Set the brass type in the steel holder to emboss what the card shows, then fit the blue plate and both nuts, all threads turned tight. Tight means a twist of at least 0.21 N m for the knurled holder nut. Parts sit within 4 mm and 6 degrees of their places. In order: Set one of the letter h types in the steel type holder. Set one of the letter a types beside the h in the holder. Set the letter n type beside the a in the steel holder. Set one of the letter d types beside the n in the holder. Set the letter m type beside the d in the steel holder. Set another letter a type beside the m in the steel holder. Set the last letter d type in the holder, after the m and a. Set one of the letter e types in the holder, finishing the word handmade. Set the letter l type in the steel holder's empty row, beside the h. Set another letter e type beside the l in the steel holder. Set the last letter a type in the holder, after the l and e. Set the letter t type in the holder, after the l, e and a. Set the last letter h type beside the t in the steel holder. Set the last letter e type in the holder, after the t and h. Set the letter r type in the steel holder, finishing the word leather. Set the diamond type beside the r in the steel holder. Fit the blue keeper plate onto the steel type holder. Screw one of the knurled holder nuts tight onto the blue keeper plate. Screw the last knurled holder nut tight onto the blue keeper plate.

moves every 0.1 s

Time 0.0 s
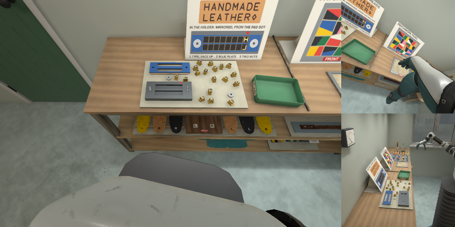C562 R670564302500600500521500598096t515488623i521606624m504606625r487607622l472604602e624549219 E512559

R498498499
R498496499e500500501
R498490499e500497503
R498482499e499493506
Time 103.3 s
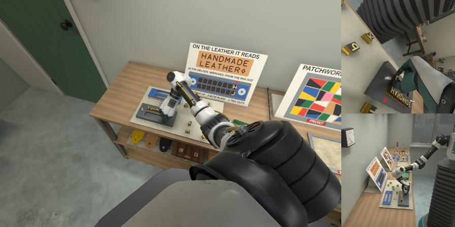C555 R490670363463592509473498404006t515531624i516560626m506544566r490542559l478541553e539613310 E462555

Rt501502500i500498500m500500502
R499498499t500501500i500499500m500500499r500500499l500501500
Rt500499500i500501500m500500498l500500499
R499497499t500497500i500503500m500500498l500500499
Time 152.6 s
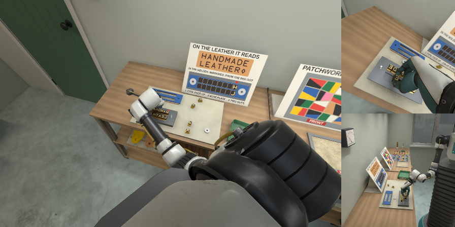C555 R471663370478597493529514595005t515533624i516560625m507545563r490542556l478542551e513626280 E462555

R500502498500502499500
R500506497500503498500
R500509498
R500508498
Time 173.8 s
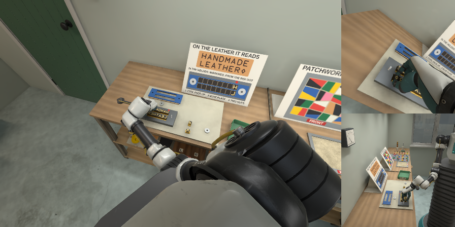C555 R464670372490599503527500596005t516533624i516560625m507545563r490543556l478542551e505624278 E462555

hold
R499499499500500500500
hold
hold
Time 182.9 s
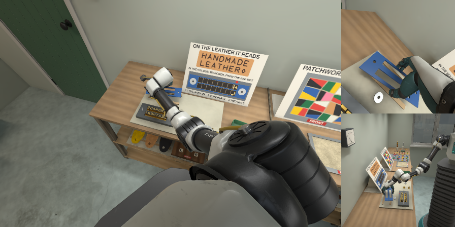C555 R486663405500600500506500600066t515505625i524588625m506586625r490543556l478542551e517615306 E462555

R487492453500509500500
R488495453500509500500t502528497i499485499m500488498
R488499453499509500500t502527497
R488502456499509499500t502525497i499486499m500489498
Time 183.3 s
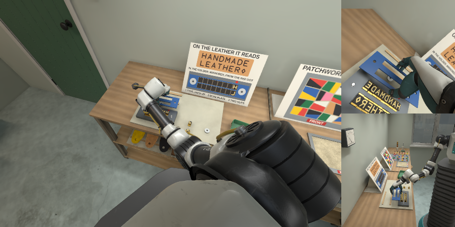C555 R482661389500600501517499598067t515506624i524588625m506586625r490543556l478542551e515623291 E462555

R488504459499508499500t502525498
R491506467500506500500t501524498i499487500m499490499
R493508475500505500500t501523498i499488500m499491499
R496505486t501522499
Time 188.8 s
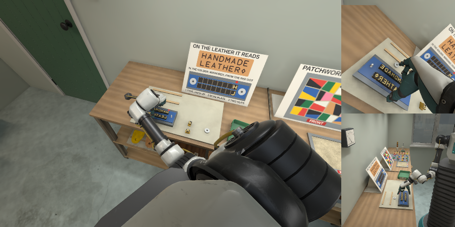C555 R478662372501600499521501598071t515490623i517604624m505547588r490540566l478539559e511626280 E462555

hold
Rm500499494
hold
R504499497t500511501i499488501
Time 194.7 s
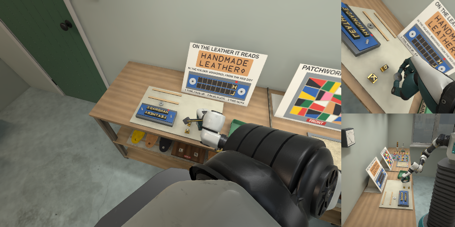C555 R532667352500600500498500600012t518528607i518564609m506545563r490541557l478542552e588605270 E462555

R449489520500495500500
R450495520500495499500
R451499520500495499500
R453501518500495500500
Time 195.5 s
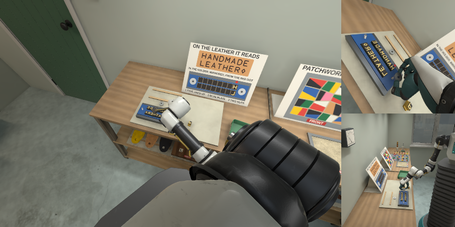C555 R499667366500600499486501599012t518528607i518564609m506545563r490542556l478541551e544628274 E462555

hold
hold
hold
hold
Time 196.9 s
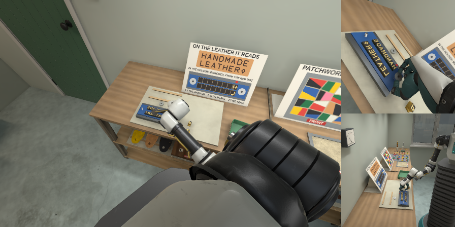C555 R499670366500600500486500599012t518528607i518564609m506545563r490542556l478541551e544628273 E462555

R499501499
R499501499
hold
hold
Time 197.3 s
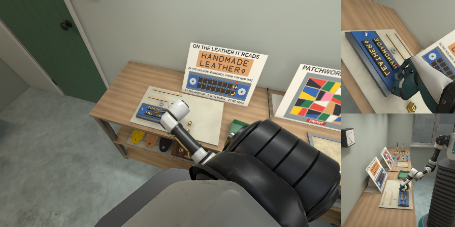C555 R500671366500600500486500599012t518528607i518564609m506545563r490542556l478541551e544628273 E462555

hold
hold
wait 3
R499501499500507500500
R499502499500514500500
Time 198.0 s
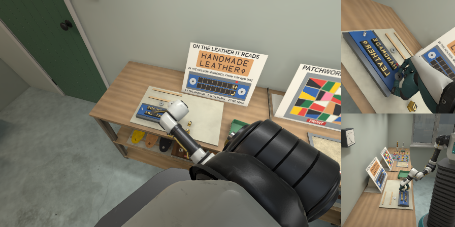C555 R499672366500600500492500600012t518528607i518564609m506545563r490542556l478541551e543628273 E462555

R499502499501515500500
R499501499501512500500
R499501499500511500500
R499501499499511500500
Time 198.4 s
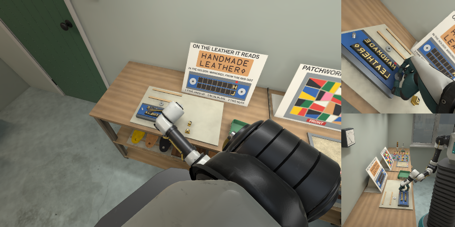C555 R499672366500600500510500599012t518528607i518564609m506545563r490542556l478541551e537629272 E462555

R499501499500511500500
R499502499500511499500
R499502499500511499500
R499502499499510500500
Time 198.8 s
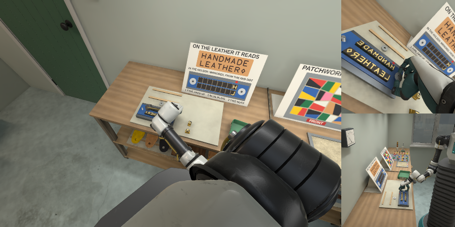C555 R499672366500600501526499597012t518528607i518564608m506545563r490542556l478541551e533629272 E462555

R499502499499506500500
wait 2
Rt500503499i501493497r500501500
R498501499t500501499i500498499
R492501501t500499500i500501500r500499500
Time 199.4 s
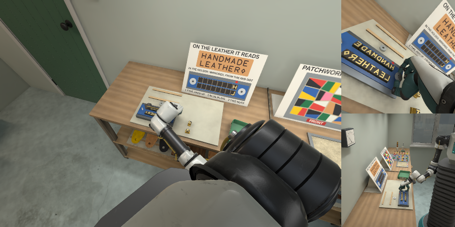C555 R499672366500600500529500596012t517528607i518564608m506545563r490543556l478541551e532629272 E462555

R487501502t500497500i500503500r500499500
R488500498t500495500i500504500
R494499493t500497500i500504500m500500501r500500501l500500501
R504498492t500499500i499503500m500499506r500500503l500499503
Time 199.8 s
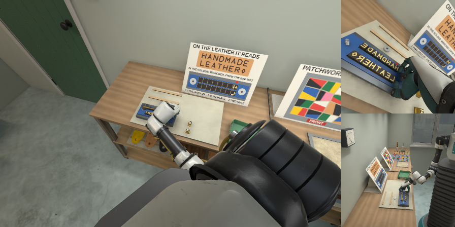C555 R496673365500600500529500596018t517523607i518569608m506545563r490542556l478541551e528629271 E462555

R512498494t500501500m500498507r500499503l501497504
R516499493m500499507r500499506l501498505
R516500493i500498499r500499505
R513499502i500496499l500500503
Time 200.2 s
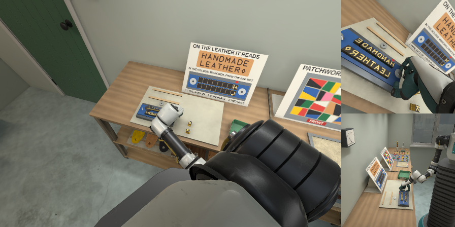C555 R500673363500600500529500596019t517524607i517573609m506543571r490541562l479539556e534629269 E462555

R508498512
R497498513m500500501r500500501
R488499508i500501500m500500502r500500502l500500501
R483499506i500501500
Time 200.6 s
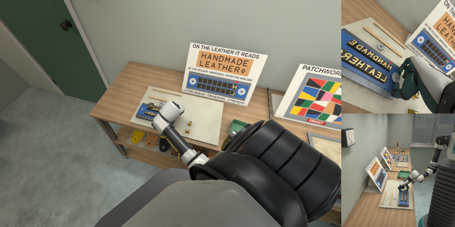C555 R501673367500600500529500596018t515523607i517569608m506543573r490540564l478539558e533629273 E462555

R483498506
R486499499
R491499489
R501500486
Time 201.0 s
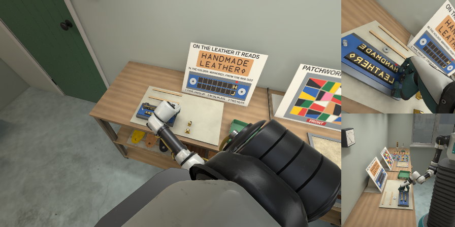C555 R497673367500600500529500596017t517524607i517570608m506543573r490540565l478539559e529629272 E462555

R510498490l501500501
R515499492
R515499492
R513499502i500497499
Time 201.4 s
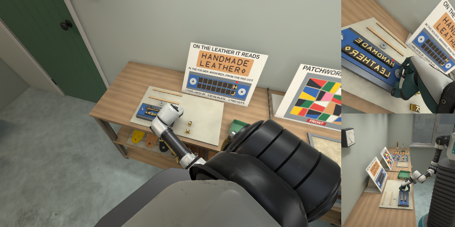C555 R501673363500600500529500596018t517524607i517572608m506543573r490540566l479539560e534629269 E462555

R508499512i500496499
R498499514i500498500m500501501
R488499508i499500500
R483499506i500501500
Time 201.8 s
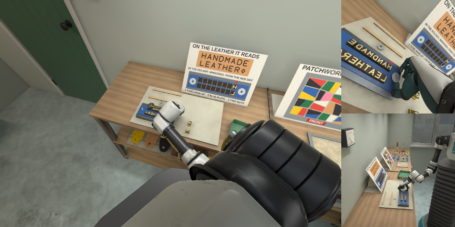C555 R501673367500600500529500596018t515523607i517569608m506544574r490540566l479539560e533629273 E462555

R483498506
R485498499
R490499489t502502499
R501499486t501501499
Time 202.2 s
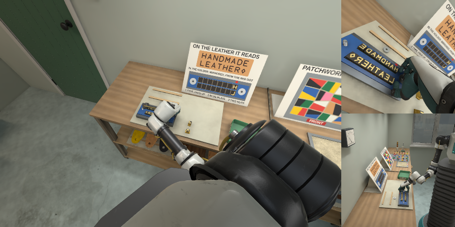C555 R496673366500600500529500596017t517524607i517570608m506544574r490540566l479539560e529629272 E462555

R511498490t500500499
R515498492t499500500
R515500492
R512500502i500497499
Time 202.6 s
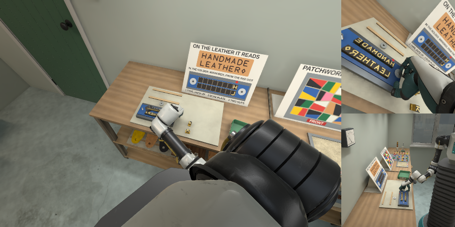C555 R500673363500600500529500596018t517525606i517572608m506544574r490540566l479539560e534629269 E462555

R508499512i500496499
R497498514i500499500
R488499508
R484499506
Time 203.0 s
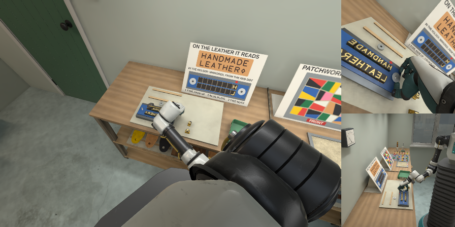C555 R501674367500600499529500596018t514524606i517569608m506544574r490540566l479539560e533629273 E462555

R483498506
R485498499t504501500
R490499489t503502499
R501500486
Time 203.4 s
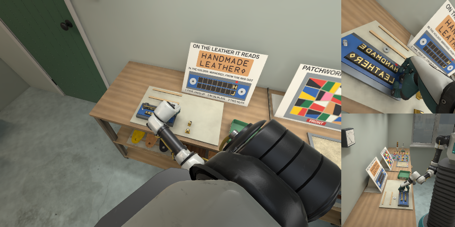C555 R496673367500600500529500596018t517524607i517569608m506544574r490540566l479539560e529629272 E462555

R510499490t500501500
R515498492t499500500
R515499492
R513499501
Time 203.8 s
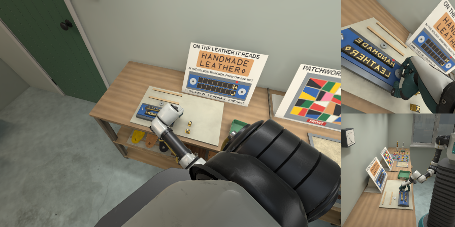C555 R501673363500600500529500596018t517525606i517572608m506544574r490540566l479539560e534629269 E462555

R508499512i500497499
R498499514
R488499509
R484499506
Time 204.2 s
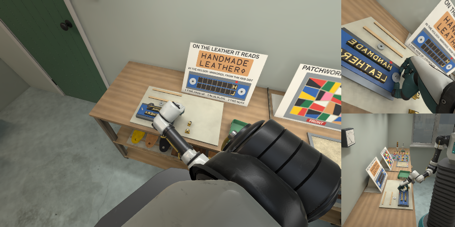C555 R501674367500600500529500596018t515523606i517569607m506544574r490540566l479539560e533629273 E462555

R483498506
R486498498
R490499488t502503499
R501500486
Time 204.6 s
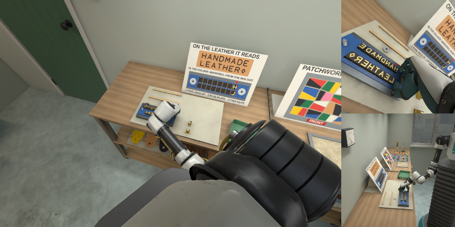C555 R497673367500600500529500596018t517524607i517569607m506544574r490540566l479539560e529629272 E462555

R510498491
R515498492t500499500
R515499492i500499500
R513500501
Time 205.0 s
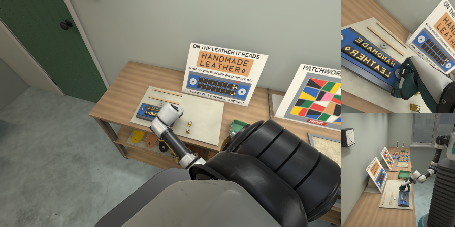C555 R501673363500600500529500596019t517524606i517572608m506544574r490540566l479539560e534629269 E462555

R509499512i500497499
R505499512
Ri500499500
hold
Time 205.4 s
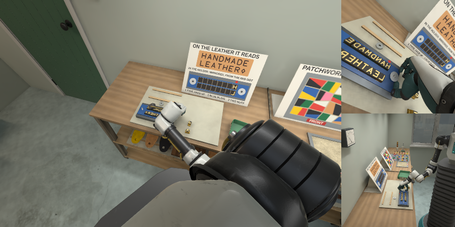C555 R504674366500600500529500596018t517524606i517569607m506544574r490540566l479539560e536629272 E462555

Rt500501500i500501500
R499498499i500501500
R496498500
R489499502
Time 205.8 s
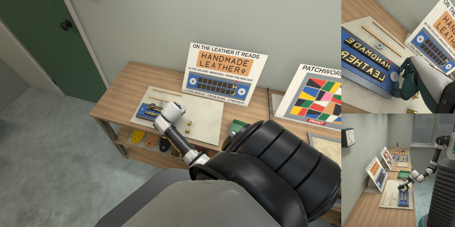C555 R503674367500600500529500596018t517524606i517570607m506544574r490540566l479539560e535629273 E462555

R484499504
R482498507
R484498503
R487498493
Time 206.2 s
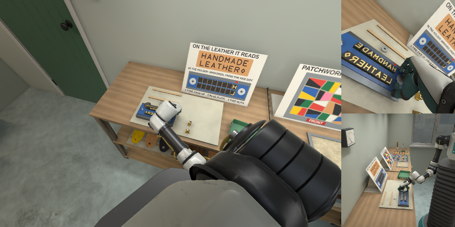C555 R498674368500600500529500596019t516523607i517570607m506544574r490540566l479539560e529629274 E462555

R495499487t501501499
R506499488
R514499492
R516499491i500499500
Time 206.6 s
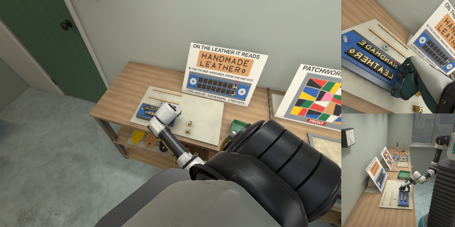C555 R499673364500600500529500596019t517524606i517572608m506544574r490540566l479539560e531629270 E462555

R514500496t500500501i500497500
R511499508
R503499514i500497499
R492499511i500499500
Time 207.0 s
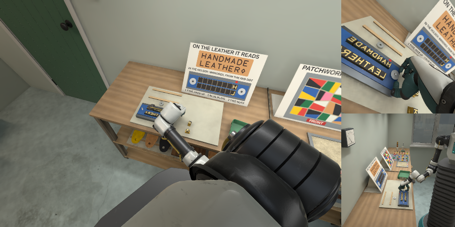C555 R503674366500600500529500596017t518524607i517569608m506544574r490540566l479539560e535629272 E462555

R485499506i499500500
R483499507i500501500
R484499503t502501499
R487499493t503502499i500501500
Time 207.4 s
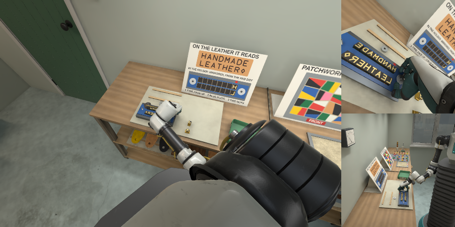C555 R497674368500600500529500596018t516523607i517569607m506544574r490540566l479539560e529629275 E462555

R495500486
R506499488t500501500
R513499492t499500500
R516499491i500499500
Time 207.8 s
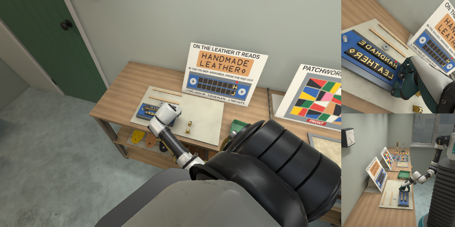C555 R499674364500600500529500596018t517525606i517572608m506544574r490540566l479539560e531629270 E462555

R514499496i500497500
R512500507
R504500514i500497500
R493499511
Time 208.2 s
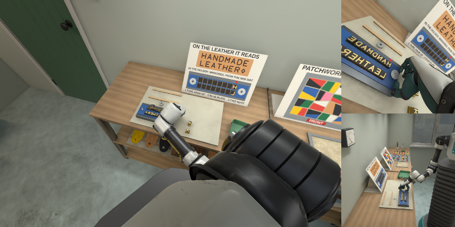C555 R503674366500600500529500596017t517524606i517568607m506544574r490540566l479539560e535629272 E462555

R485499507
R482499507
R483499503t503501500i499501501
R486499493
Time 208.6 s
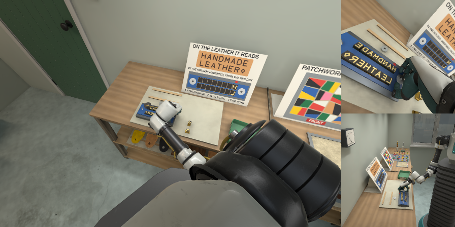C555 R497674368500600500529500596018t516523607i517568608m506544574r490540566l479539560e529629275 E462555

R495500486t503502499i500501500
R506500488t501501500
R514500491t499500500
R516500491
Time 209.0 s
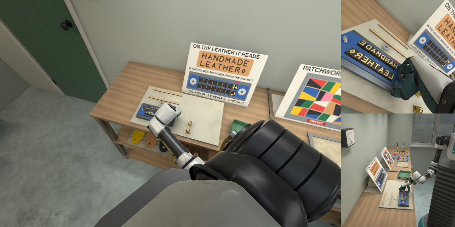C555 R498674364500600500529500596017t518525606i517570608m506544574r490540566l479539560e531629270 E462555

R515500495
R512500506
R504500513
R493499511i499500501
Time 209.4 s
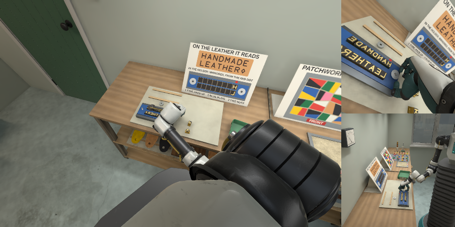C555 R503674366500600500529500596017t517524606i517569607m506544574r490540566l479539560e535629272 E462555

R485499507
R483499507t501500500
R484500503
R486500493t504502499
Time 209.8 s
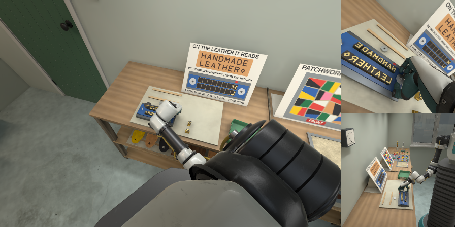C555 R498674368500600500529500596018t516523607i517569608m506544574r490540566l479539560e530629275 E462555

R494500487i499501500
R506500488
R514500491t499500500
R516500490
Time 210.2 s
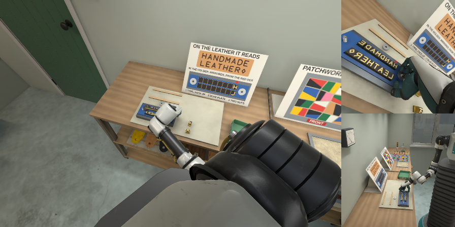C555 R499674364500600500529500596018t518525606i517571608m506544574r490540566l479539560e532629270 E462555

R514500495
R512501507i500497500
R504500513
R493500511
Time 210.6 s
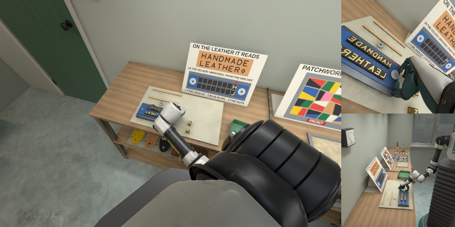C555 R503674366500600500529500596017t517524606i517568607m506544574r490540566l479539560e535629272 E462555

R485500507
R483500507
R484500502t503501500i499501502
R486500493t504502500
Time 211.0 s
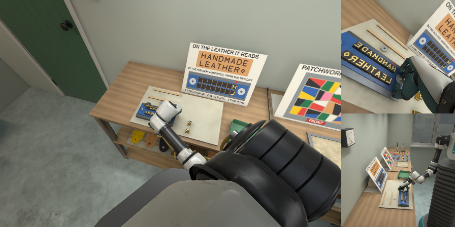C555 R498674368500600500529500596018t515523607i517569608m506544574r490540566l479539560e530629275 E462555

R494500487t503502499i499501501
R505501488t500501500
R513501491
R516501490t499500500
